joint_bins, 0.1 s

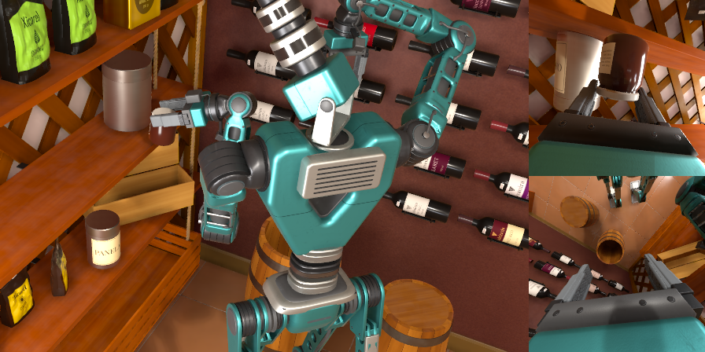R joints 130 42 -81 115 -46 108 -98, 283 -145 1260, 0 0 -100, 0 100 0, 94. L joints 24 -9 -27 131 102 107 -155, 405 261 1143, 50 81 -30, -85 52 -1, 66. Torso joints 243. Camera -989 644 1962, 74 -36 -56, -37 -92 11

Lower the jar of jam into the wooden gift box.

128 128 128 128 128 128 128 255 120 136 115 129 134 131 140 154 128
